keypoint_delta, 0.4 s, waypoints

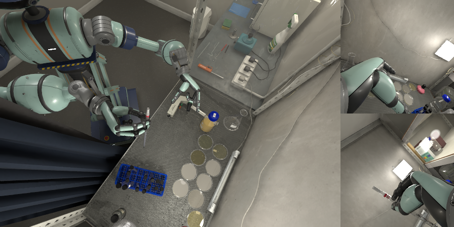R -52 441 163, 99 14 7, 8 -9 -99, 3, tips 15 37 124, 23 55 125, 6 55 125, -10 43 56. L 95 614 300, -31 49 -82, -94 -5 33, 69, tips 16 10 124, 15 -105 124, 6 -44 74, -10 -40 66. Camera 945, 4 92 39, 100 -5 0

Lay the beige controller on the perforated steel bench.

R500500500500499496499500505t501515495i499491497m500493497r500500500 L527523524511559544518552537t499502500i500499500m500500500r500500500
